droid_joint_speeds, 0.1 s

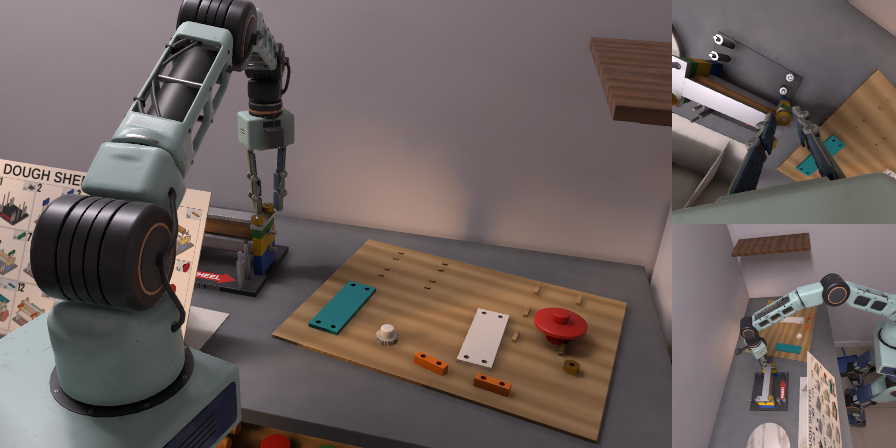R joints -15 59 10 56 -10 66 -31, 650 221 951, 0 0 -100, 82 -57 0, 31. Torso joints 408. Base. Camera -392 -474 1509, 80 41 -44, 47 -88 2

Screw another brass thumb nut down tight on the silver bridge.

[0.18, 0.01, 0.37, 0.05, -0.35, -0.01, -1.79, 0.77, 0.000, 0.000, 0.000, 0.00]
